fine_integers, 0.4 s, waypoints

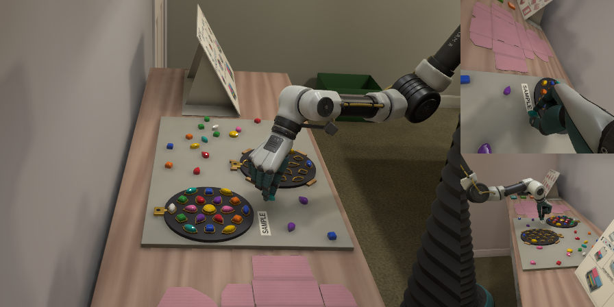R 528 -284 857, 0 0 -100, 92 38 0, 2, tips 15 35 124, 16 60 126, 7 43 68, -10 41 61, -22 40 55. Base. Camera 1140 511 1510, -46 -74 -49, -86 50 6
52792,-28419,85704,17417,26127,-11,164,1517,3489,12449,1566,5963,12632,678,4345,6834,-965,4071,6102,-2163,4046,5461,0,0,0

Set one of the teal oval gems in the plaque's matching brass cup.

47890,-36981,85562,15443,27349,-10,0,1590,4082,12274,1707,5211,12391,672,4336,6811,-974,4027,6155,-2147,4048,5444,15,7,14
